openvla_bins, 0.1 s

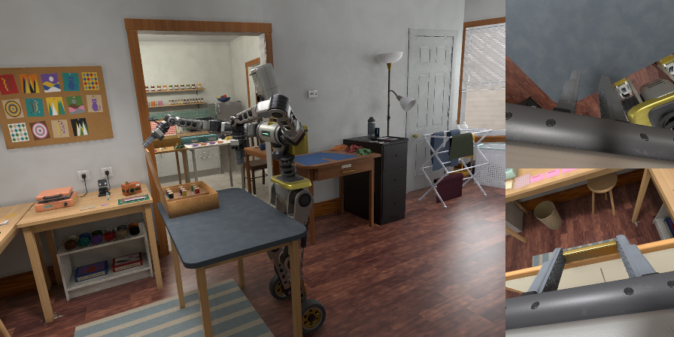R -632 -140 1791, -68 72 -17, -40 -17 90, 70. L -62 -36 1572, 7 97 22, 36 -23 91, 26. Base. Camera 1416, -7 -97 -21

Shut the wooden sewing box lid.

129 128 128 129 128 127 146 128 128 128 128 128 128 59 128 128 128
